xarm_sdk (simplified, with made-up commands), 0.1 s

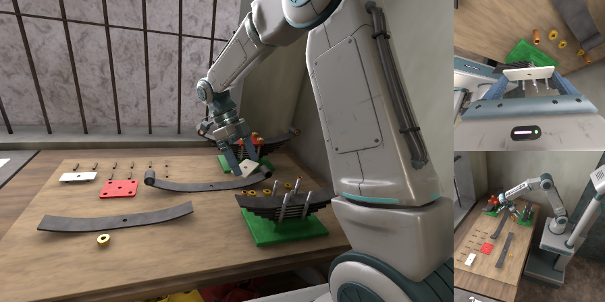R 461 39 169, -41 -41 -81, 71 -71 0, 97. Base. Camera -32 256 462, 86 -27 -44, -25 -96 11
arm.set_servo_cartesian([461.1, 38.7, 169.4, -179.9, 35.7, 44.9])
arm.set_gripper_position(749)
base.move(0.0, 0.0, 0.0)

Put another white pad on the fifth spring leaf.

arm.set_servo_cartesian([441.6, 13.3, 176.4, -179.5, 36.1, 35.1])
arm.set_gripper_position(719)
